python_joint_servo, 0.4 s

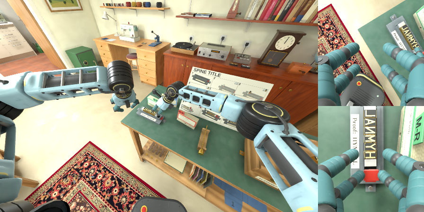R joints 84 11 -96 65 -86 53 -103, 588 61 79, 20 43 -88, 91 -42 0, 32, tips 19 -24 131, 19 24 131, -19 18 131, -19 -17 131. L joints 105 48 -94 121 -105 99 14, 476 196 221, 39 26 -88, 55 -84 0, 32, tips 19 24 131, 19 -24 131, -19 -24 131, -19 24 131. Torso joints 661. Base. Head 5 45. Camera 136 8 568, 70 6 -71, 9 -100 0
right.servo_j([1.475, 0.193, -1.683, 1.134, -1.499, 0.929, -1.803])
right.gripper.move(0.032)
right.move_thumb(0.019, -0.024, 0.131)
right.move_index(0.019, 0.024, 0.131)
right.move_middle(-0.019, 0.018, 0.131)
right.move_ring(-0.019, -0.017, 0.131)
left.servo_j([1.830, 0.833, -1.637, 2.105, -1.835, 1.720, 0.237])
left.gripper.move(0.032)
left.move_thumb(0.019, 0.024, 0.131)
left.move_index(0.019, -0.024, 0.131)
left.move_middle(-0.019, -0.024, 0.131)
left.move_ring(-0.019, 0.024, 0.131)
torso.move(0.661)
base.move(0.000, 0.000, 0.000)
head.move(0.092, 0.781)

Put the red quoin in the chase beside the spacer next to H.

right.servo_j([1.444, 0.167, -1.689, 1.091, -1.499, 0.915, -1.823])
right.move_thumb(0.019, -0.025, 0.131)
right.move_index(0.019, 0.024, 0.130)
right.move_middle(-0.019, 0.003, 0.125)
right.move_ring(-0.019, -0.003, 0.125)
